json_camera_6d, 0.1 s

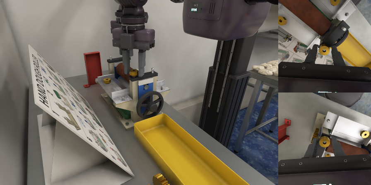R -52 -164 718, 1 89 47, 80 27 -54, 37. L -15 -66 534, 1 88 47, 90 20 -38, 37. Base. Camera 391, -1 -88 -47
{"right": {"position": [-0.052, -0.164, 0.718], "rotation": [0.603, -0.379, 0.702, 0.798, 0.270, -0.539], "gripper": 0.037}, "left": {"position": [-0.015, -0.066, 0.534], "rotation": [0.432, -0.424, 0.796, 0.902, 0.195, -0.385], "gripper": 0.037}, "base": [0.000, 0.000, 0.000]}

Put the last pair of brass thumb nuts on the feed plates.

{"right": {"position": [-0.052, -0.164, 0.718], "rotation": [0.917, -0.197, 0.346, 0.398, 0.425, -0.813], "gripper": 0.037}, "left": {"position": [-0.016, -0.066, 0.534], "rotation": [0.820, -0.273, 0.503, 0.572, 0.379, -0.727], "gripper": 0.037}, "base": [0.000, 0.000, 0.000]}
